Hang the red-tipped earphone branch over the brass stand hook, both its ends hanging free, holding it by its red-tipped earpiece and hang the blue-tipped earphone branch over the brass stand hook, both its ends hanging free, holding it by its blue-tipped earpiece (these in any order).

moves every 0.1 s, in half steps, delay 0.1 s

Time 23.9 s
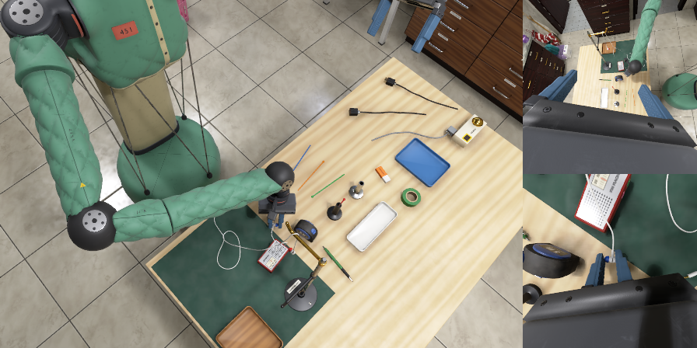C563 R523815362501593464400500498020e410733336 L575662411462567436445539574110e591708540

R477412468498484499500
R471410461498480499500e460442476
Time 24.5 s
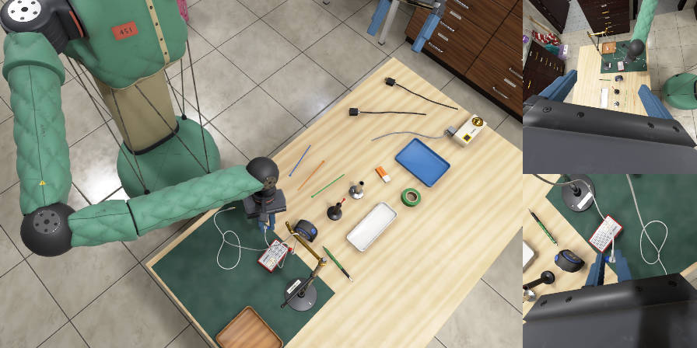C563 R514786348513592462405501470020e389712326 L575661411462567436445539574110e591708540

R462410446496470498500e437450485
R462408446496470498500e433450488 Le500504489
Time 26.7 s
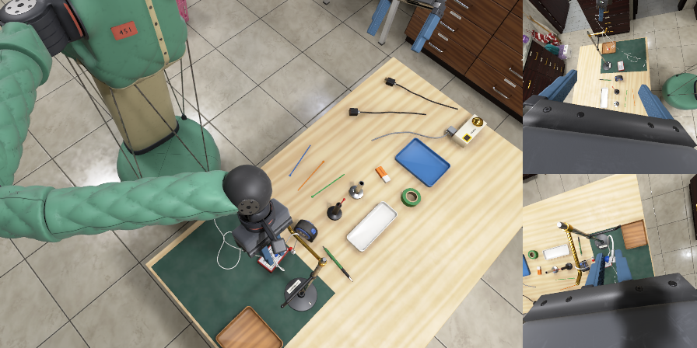C563 R516716311528591469426500433020e374679326 L575661411462567436445539574110e591708541

hold
hold
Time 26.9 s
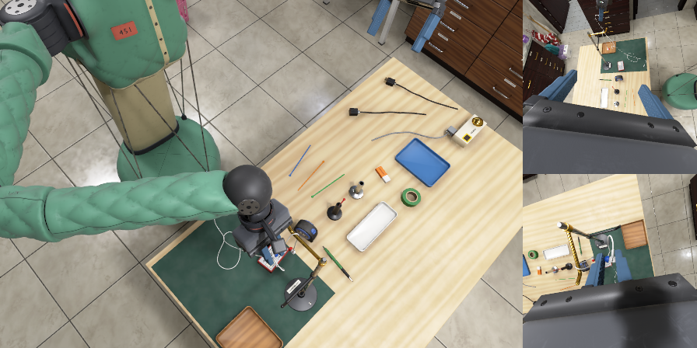C563 R516716311528591469426500433020e374679326 L575661411462567436445539574110e591708541

hold
hold
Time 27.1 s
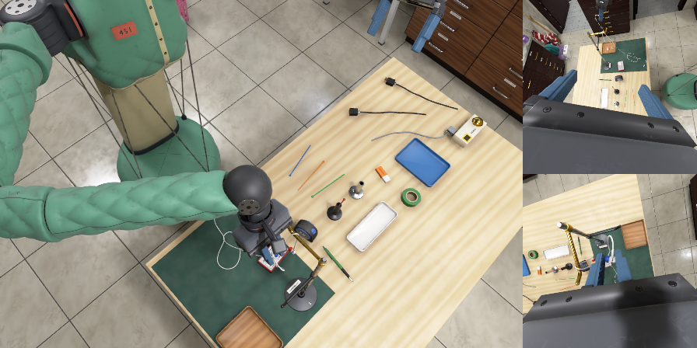C563 R516716311528591469425500433020e374679326 L575661411462567436445539574110e591708541

R512484512500508500500
R531472524500516500500
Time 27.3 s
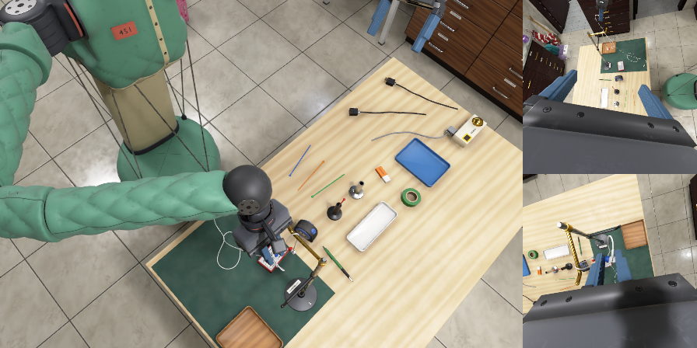C563 R517716312527591469424500435020e376678326 L575661411462567436445539574110e591708541

R550462539500520500500
R563464551498522499500
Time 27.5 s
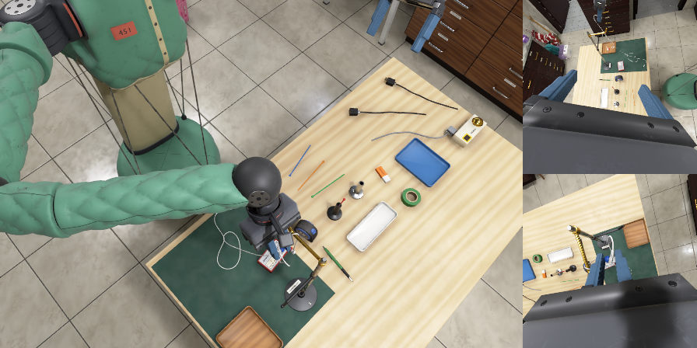C563 R522712315525591467420500441020e383676328 L575661411462567436445539574110e591708541

R571472562496524498500e607478529
R573486567496524498500e608480534
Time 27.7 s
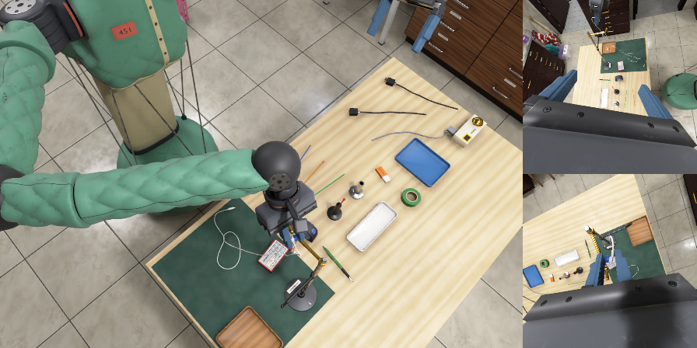C563 R530709321522591464415500448020e392672330 L575662411462567436445539574110e591708540

R573506569494524498500
R568528564495524496500
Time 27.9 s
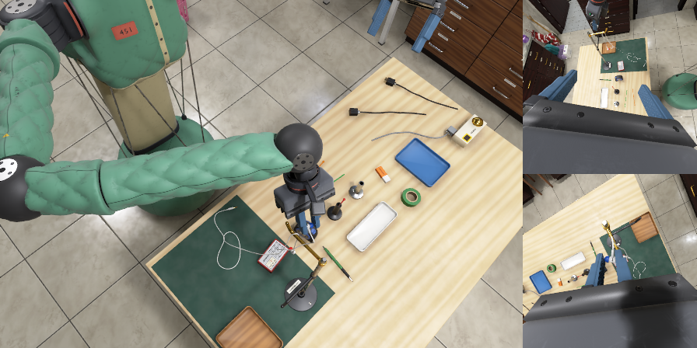C563 R538710328519590461411500455020e401670334 L575662411462567436445539574110e591708540

R554560552493526495500
R533586534493526497500
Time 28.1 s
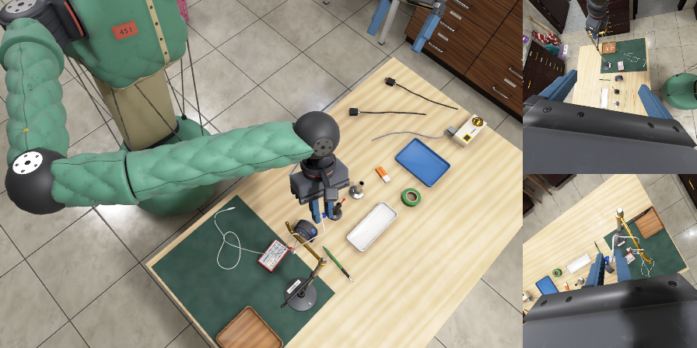C563 R545715334517589457407500464020e410672336 L575661411462567436445539574110e591708540

R513600516493524497500
R498604504491522496500 L494496499
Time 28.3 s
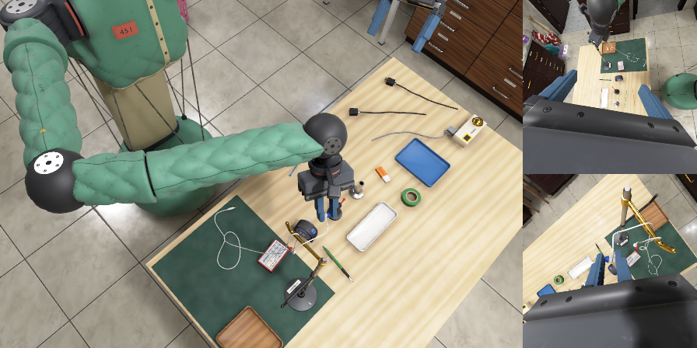C563 R547726336513587453404500473020e414676337 L575662411462567436445539574110e591708540

R485606494490514498500
R478600486488508497500e512550497
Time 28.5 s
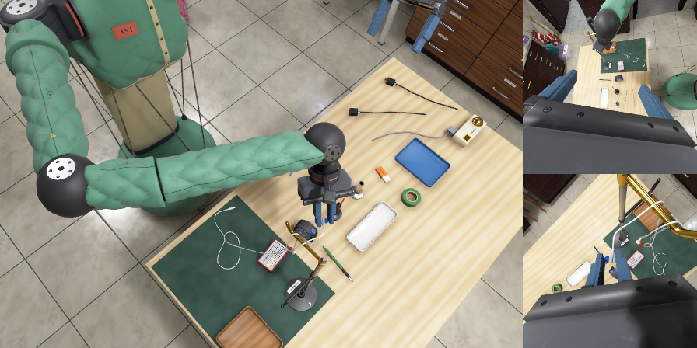C563 R547735336512586450403500478020e415679337 L575662411462567436445539574110e591708540

R474586480490504498500e502542494
R474570480492500499500
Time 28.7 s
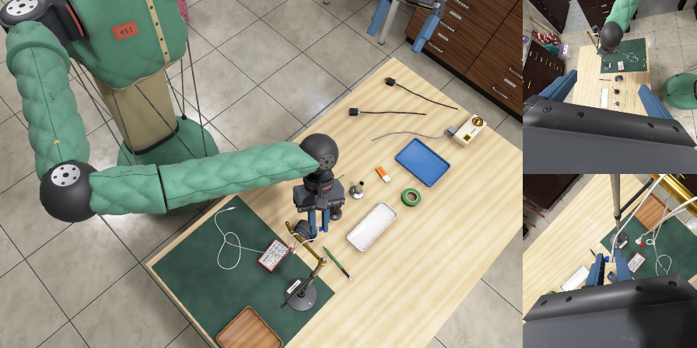C563 R545745334511584447402500480020e415683336 L575661411462567436445539574110e591708540

R479550484494500498500
R483534488494500498500
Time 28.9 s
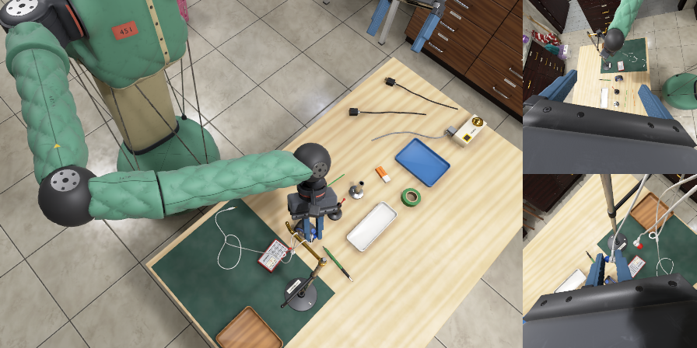C563 R542753332512582444402500480020e413687334 L575661411462567436445539574110e591708540

R490518493 L497496501
hold
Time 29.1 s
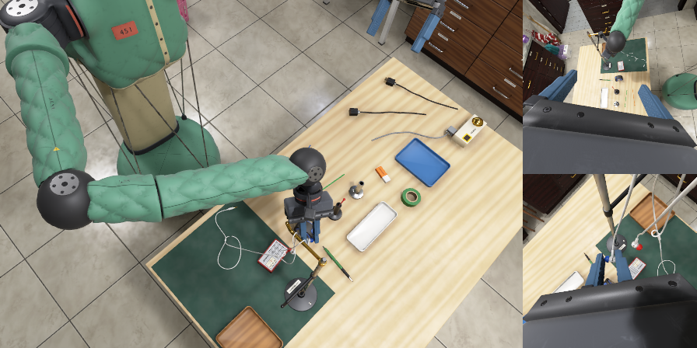C563 R541756331512581443402500480020e412688334 L575661411462567436445539574110e591708540

hold
hold
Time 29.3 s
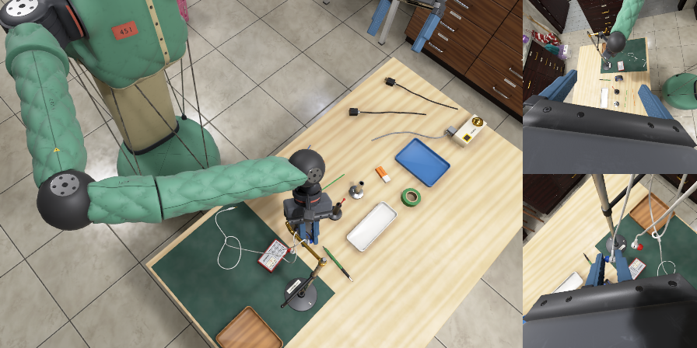C563 R541756331512581443402500480020e412689334 L575661411462567436445539574110e591708540

hold
hold
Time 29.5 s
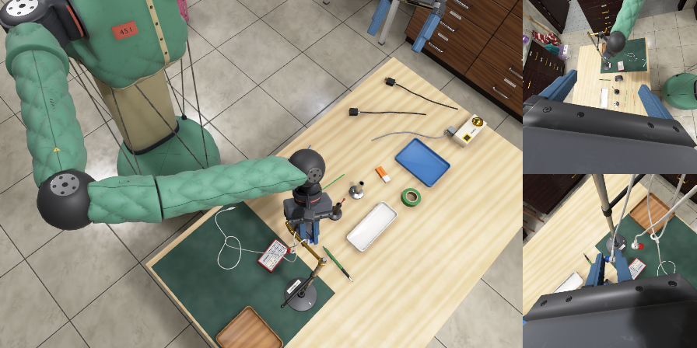C563 R541756331512581443402500480020e412689334 L575661411462567436445539574110e591708540

hold
L496496500
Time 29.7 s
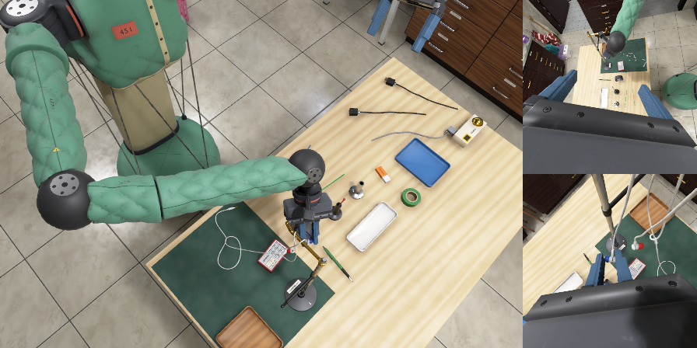C563 R541756331512581443402500480020e412689334 L575661411462567436445539574110e591708540

hold
hold
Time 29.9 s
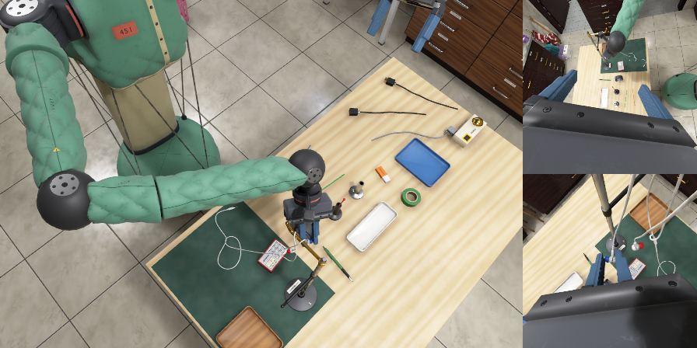C563 R541756331512581443402500480020e412689334 L575661411462567436445539574110e591708540

R496496500
hold
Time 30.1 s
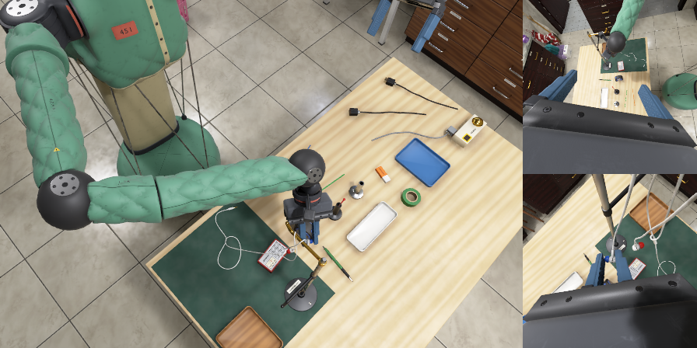C563 R541756331512581443402500480020e412689334 L575661411462567436445539574110e591708540

hold
hold
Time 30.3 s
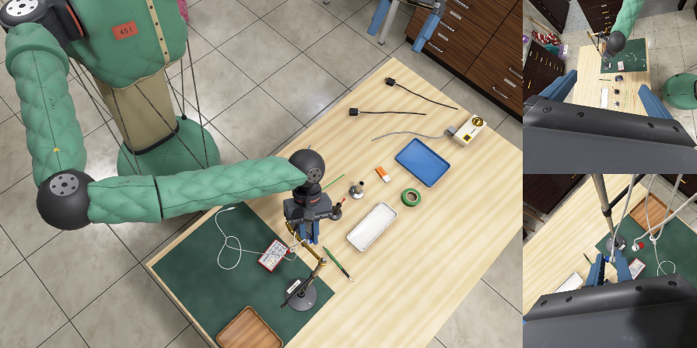C563 R541756331512581443402500480020e412689334 L575661411462567436445539574110e591708540

hold
hold
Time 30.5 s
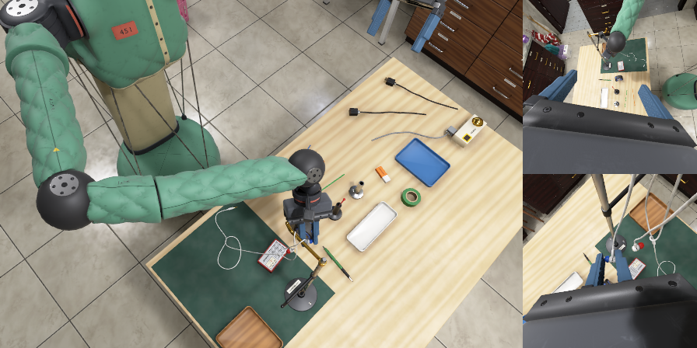C563 R541756331512581443402500480020e412689334 L575661411462567436445539574110e591708540

hold
hold
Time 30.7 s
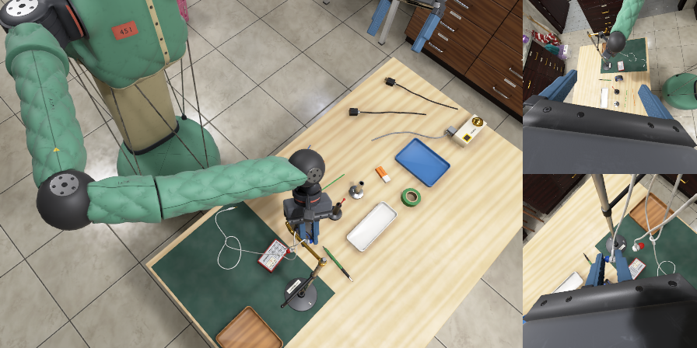C563 R541756331512581443402500480020e412689334 L575661411462567436445539574110e591708540

hold
hold
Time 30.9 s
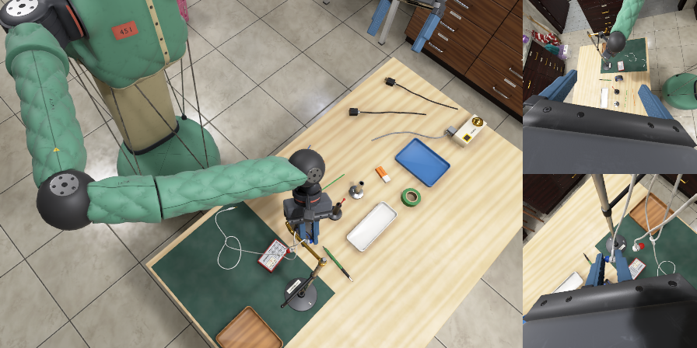C563 R541756331512581443402500480020e412689334 L575661411462567436445539574110e591708540

hold
hold
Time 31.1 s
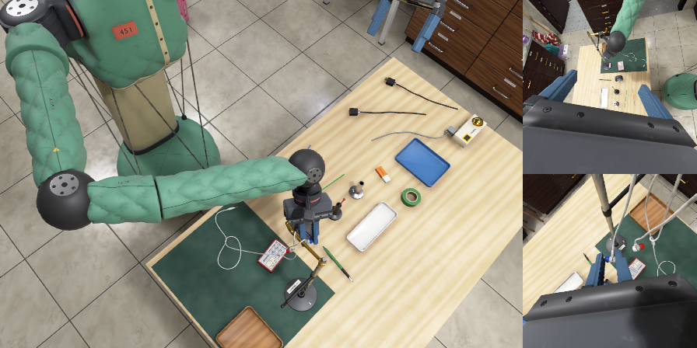C563 R541756331512581443402500480020e412689334 L575661411462567436445539574110e591708540

hold
hold
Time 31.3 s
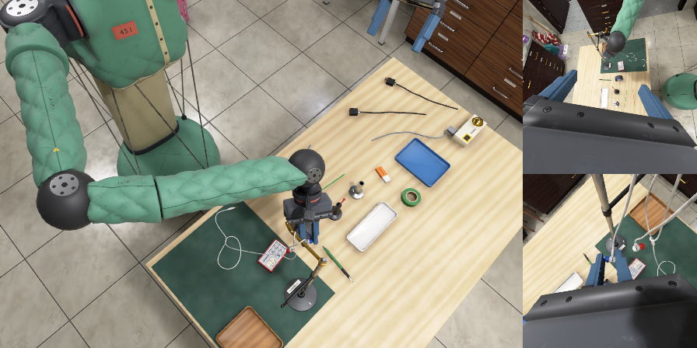C563 R541756331512581443402500480020e412689334 L575661411462567436445539574110e591708540

hold
R497498501500500500524
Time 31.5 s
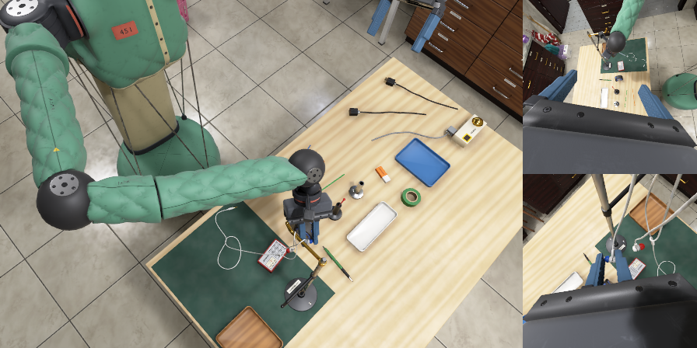C563 R541756331512581443402500480020e412689334 L575661411462567436445539574110e591708540

hold
hold
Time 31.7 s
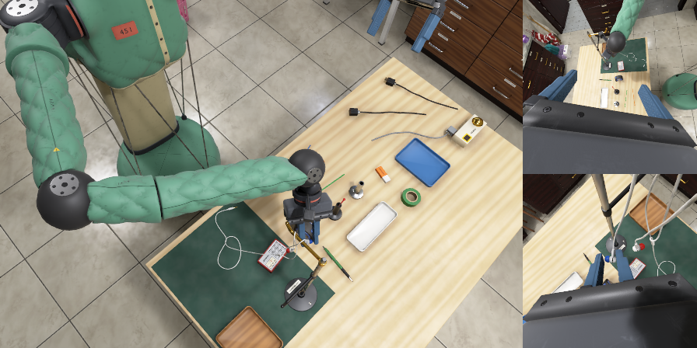C563 R541756331512581443402500480044e412689334 L575661411462567436445539574110e591708540

R496496500
R497496503
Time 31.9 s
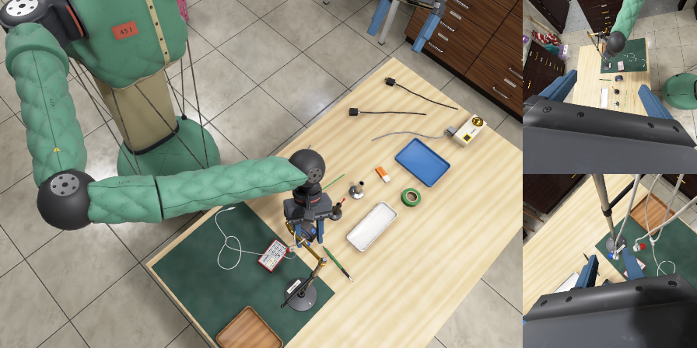C563 R541756331512581443402500480044e412689334 L575661411462567436445539574110e591708540

R492494518502498501500
R489492541506496501500
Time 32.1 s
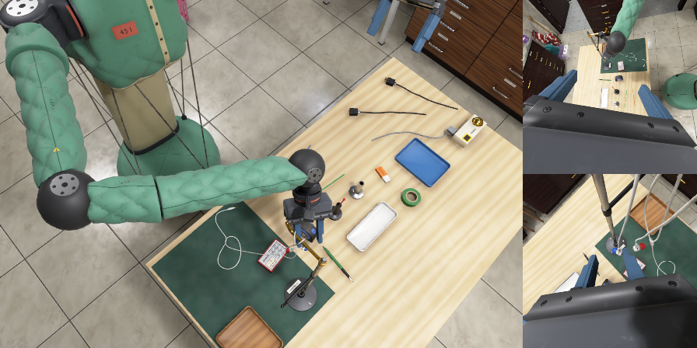C563 R541756332512582443402500479044e412689334 L575661411462567436445539574110e591708540

R481490564508494501500
R476490579510492502500
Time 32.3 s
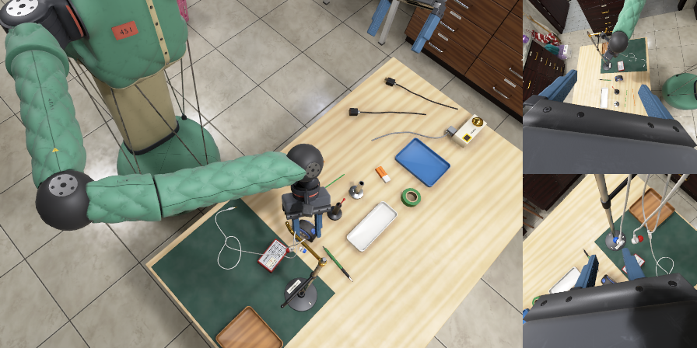C563 R540755336513583445402500478044e412688334 L575661411462567436445539574110e591708540

R464490583512490503500e496502498
R450492581514486504500e482502492
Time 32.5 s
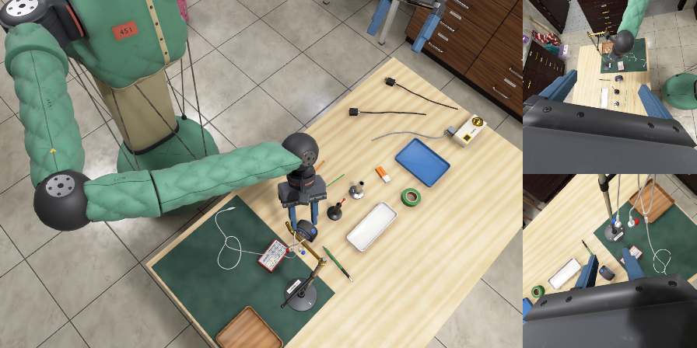C563 R536754347514585450403500474044e410688333 L575661411462567436445539574110e591708540

R433492569513480506500e463502486
R422496558513476506500
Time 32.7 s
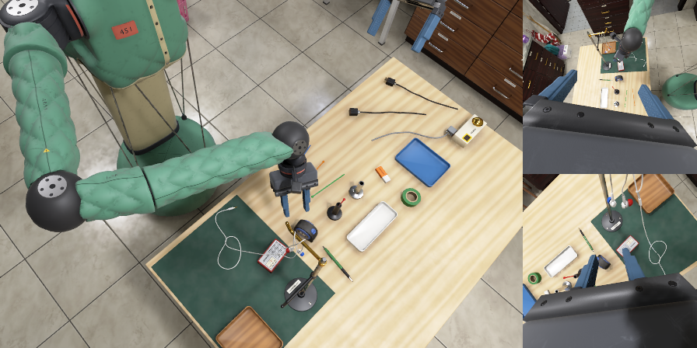C563 R530754354516588454406500467044e405687331 L575661411462567436445539574110e591708540

R420498548513476506500
R426498540511478505500
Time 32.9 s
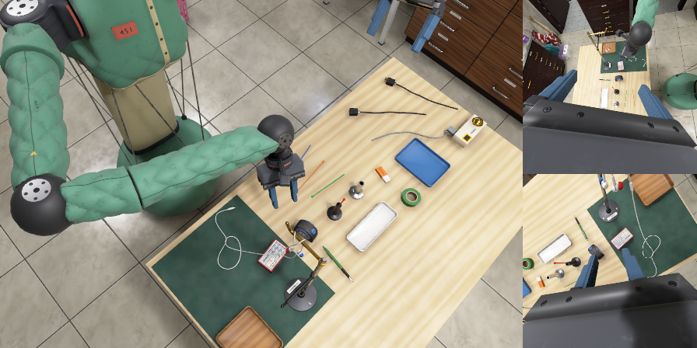C563 R522754360518590460409500459044e398687329 L575661411462567436445539574110e591708540

R438498532509482504500
R452498525507488503500
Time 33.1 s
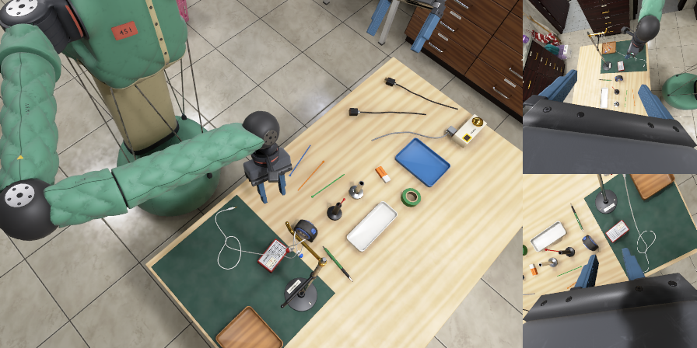C563 R516754363519591464412500453044e392688328 L575661411462567436445539574110e591708540

R471498516506494502500
hold
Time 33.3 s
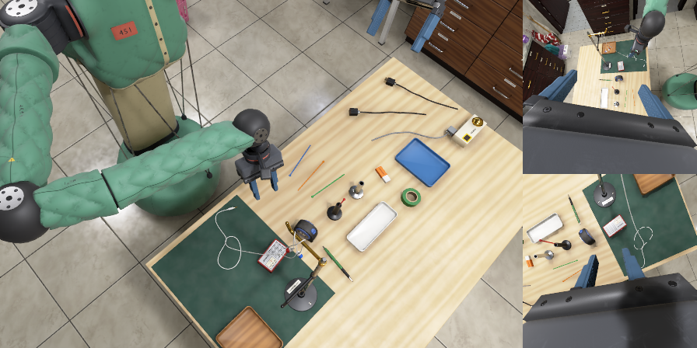C563 R513754365520592466413500451044e390688327 L575661411462567436445539574110e591708540

hold
hold
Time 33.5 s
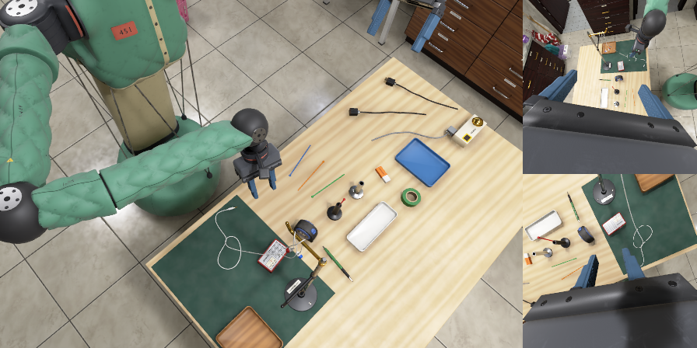C563 R513754365519592466413500451044e390689327 L575661411462567436445539574110e591708540

hold
hold
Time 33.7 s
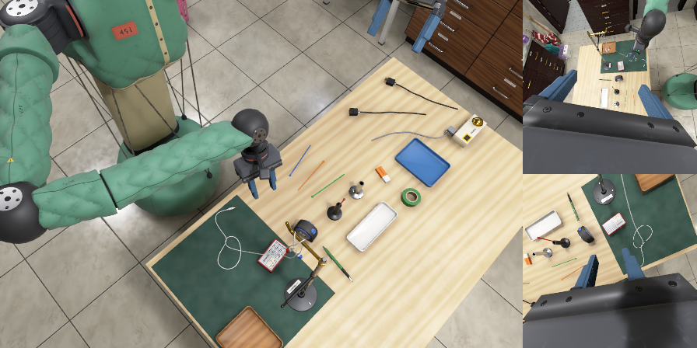C563 R513754365519592466413500451044e390689327 L575662411462567436445539574110e591708540

hold
hold
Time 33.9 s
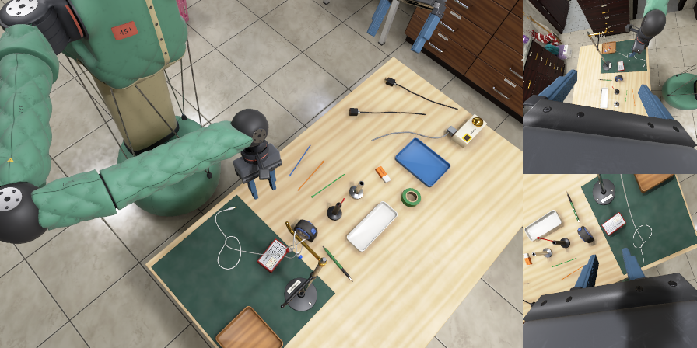C563 R512754365519592466413500451044e389689327 L575661411462567436446539574110e591708540

hold
hold
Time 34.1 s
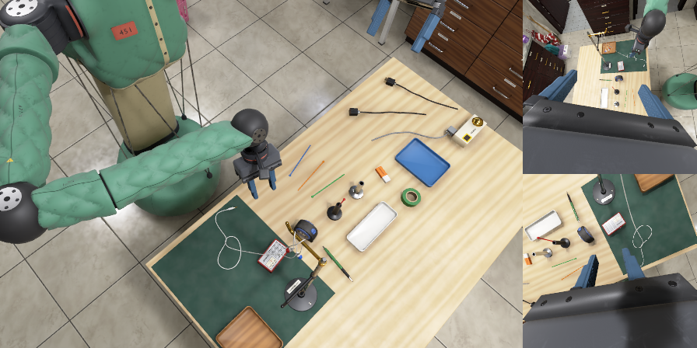C563 R512754365519592466413500451044e389689327 L575661411462567436446539574110e591708540

hold
hold
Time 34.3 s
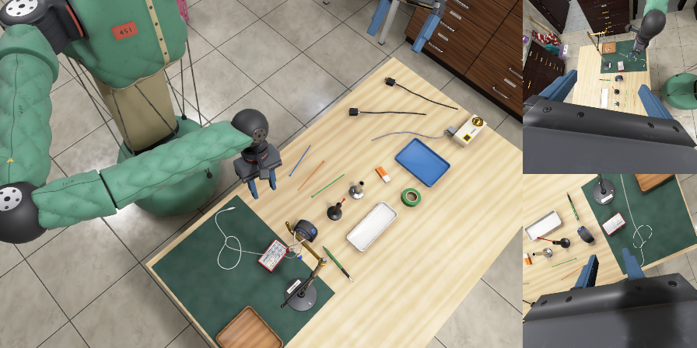C563 R512754365519592466413500451044e390689327 L575661411462567436445539574110e591708540

hold
hold
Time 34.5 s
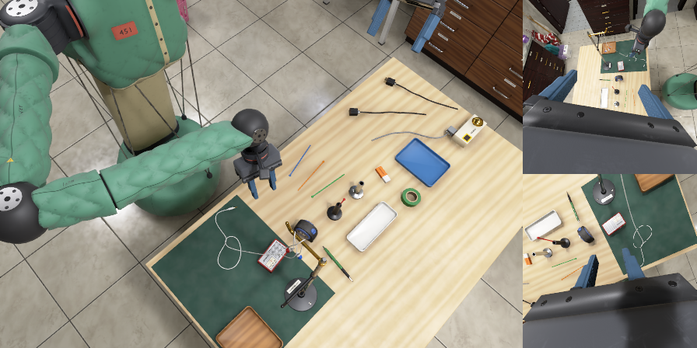C563 R512754365519592466413500451044e390689327 L575661411462567436445539574110e591708540

hold
hold
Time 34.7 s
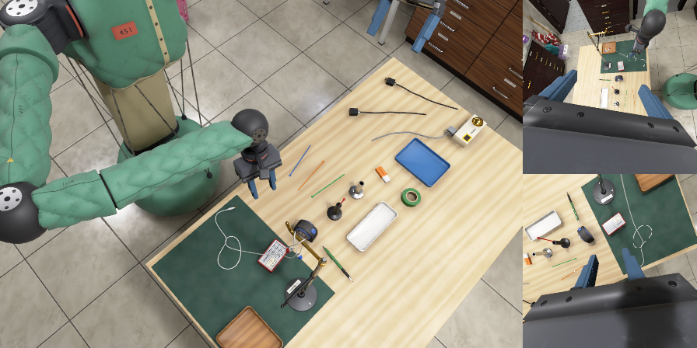C563 R512754365519592466413500451044e390689327 L575661411462567436445539574110e591708540

hold
hold
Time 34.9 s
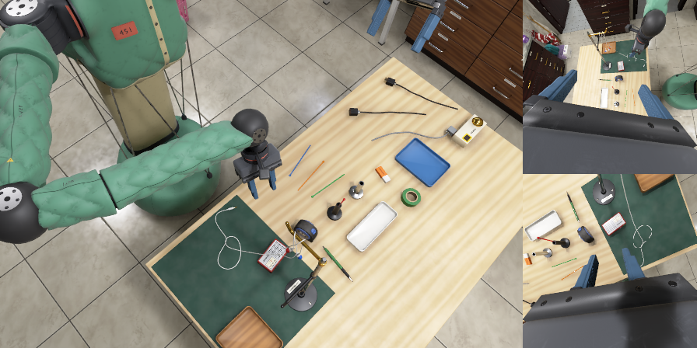C563 R512754365519592466413500451044e390689327 L575661411462567436445539574110e591708540

done
